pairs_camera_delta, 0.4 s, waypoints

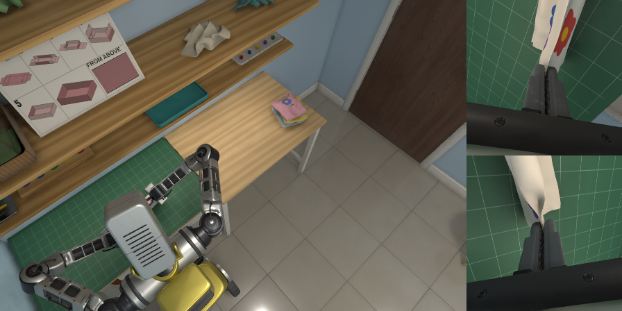R -409 210 1530, -33 21 92, -72 -69 -10, 3. L -568 390 1420, -33 22 92, 72 68 9, 2. Base. Camera 2303, -3 -50 -86

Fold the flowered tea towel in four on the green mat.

R: position x=+31 y=+37 z=+24 rotation rx=-1.1 ry=+1.0 rz=-0.6 grip=-3 | L: position x=+31 y=+37 z=+24 rotation rx=-0.6 ry=+1.2 rz=-0.3 grip=-2 | base forward=+0 left=+0 turn_left=+0.0
